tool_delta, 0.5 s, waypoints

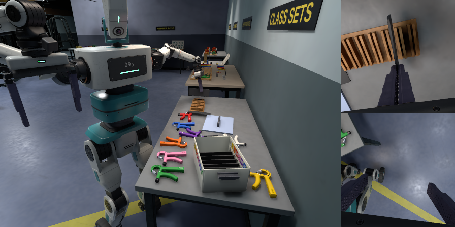R -343 220 507, 0 100 0, -70 0 -72, 128. L 261 475 1579, 22 97 -5, 27 -2 96, 3. Base. Camera 606, 0 40 92, 100 1 0

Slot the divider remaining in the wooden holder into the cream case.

R500500500500500500500 L466341482506510566497 B500500500
